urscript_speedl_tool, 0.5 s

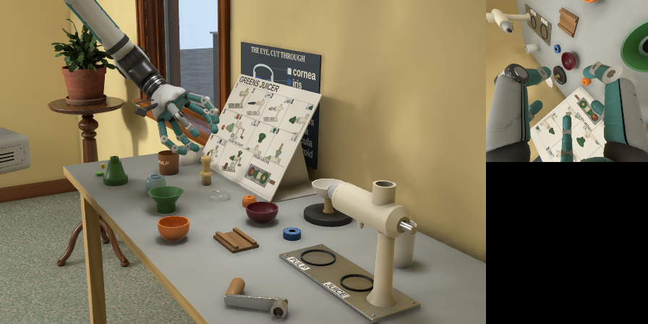R -103 348 1404, 67 64 -37, 16 36 92, 91, tips 0 -54 147, 51 -17 147, 31 43 146, -31 43 146, -51 -17 146. Base. Camera 532, 0 28 96, 100 0 0

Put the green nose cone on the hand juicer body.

speedl(in_tool([0.110, 0.109, -0.152, -0.42, 0.33, -0.48]), a=5)
rq_move(107)
set_thumb([0.000, 0.000, 0.000])
set_index([0.000, 0.000, 0.000])
set_middle([0.000, 0.000, 0.000])
set_ring([0.000, 0.000, 0.000])
set_little([0.000, 0.000, 0.000])
set_base([0.000, 0.000, 0.000])
